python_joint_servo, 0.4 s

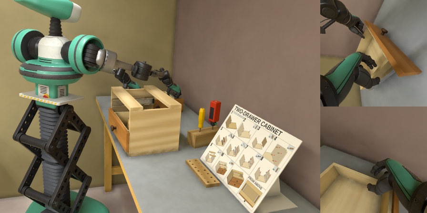R joints 70 39 -77 49 51 -40 77, 715 -364 90, 29 30 -91, 71 -70 0, 34, tips 15 22 124, 24 72 125, 6 71 126, -10 40 66, -21 39 59. L joints 72 -5 -92 70 29 -65 36, 520 -168 91, 30 29 -91, -71 71 0, 34, tips 15 -22 124, 23 -71 126, 6 -72 125, -10 -40 66, -22 -38 59. Torso joints 326. Base. Camera -1147 -1206 646, 85 43 -30, 46 -89 5
right.servo_j([1.221, 0.675, -1.336, 0.849, 0.885, -0.697, 1.349])
right.gripper.move(0.034)
right.move_thumb(0.015, 0.022, 0.124)
right.move_index(0.024, 0.072, 0.125)
right.move_middle(0.006, 0.071, 0.126)
right.move_ring(-0.010, 0.040, 0.066)
right.move_little(-0.021, 0.039, 0.059)
left.servo_j([1.259, -0.082, -1.609, 1.226, 0.502, -1.128, 0.620])
left.gripper.move(0.034)
left.move_thumb(0.015, -0.022, 0.124)
left.move_index(0.023, -0.071, 0.126)
left.move_middle(0.006, -0.072, 0.125)
left.move_ring(-0.010, -0.040, 0.066)
left.move_little(-0.022, -0.038, 0.059)
torso.move(0.326)
base.move(0.000, 0.000, 0.000)

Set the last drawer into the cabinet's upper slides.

right.servo_j([1.199, 0.648, -1.337, 0.803, 0.877, -0.660, 1.349])
right.move_middle(0.006, 0.071, 0.125)
right.move_little(-0.021, 0.039, 0.060)
left.servo_j([1.223, -0.089, -1.613, 1.200, 0.464, -1.104, 0.626])
left.move_index(0.023, -0.070, 0.126)
left.move_ring(-0.010, -0.040, 0.065)
left.move_little(-0.021, -0.039, 0.059)
